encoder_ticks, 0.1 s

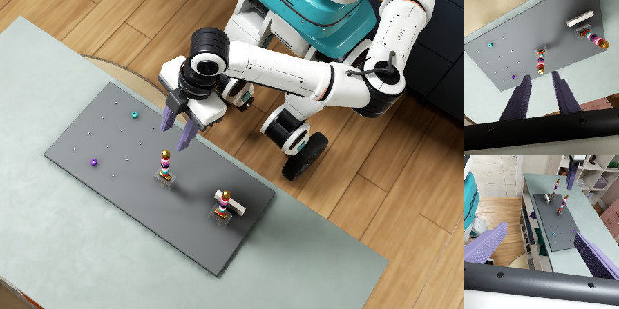R joints 80 90 -47 103 -36 88 -54, 365 -299 387, 21 80 -57, 98 -18 10, 128. L joints 104 22 -86 73 -88 93 -136, 587 112 247, 21 -5 -98, 12 99 -2, 40. Torso joints 355. Camera 961 460 1344, -35 -20 -91, -69 72 11
2959,3077,1517,3221,1641,3047,1431,128,3228,2303,1073,2873,1043,3105,501,40,355

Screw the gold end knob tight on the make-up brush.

2959,3077,1518,3221,1640,3047,1431,128,3243,2403,1087,3073,1004,3058,649,40,355
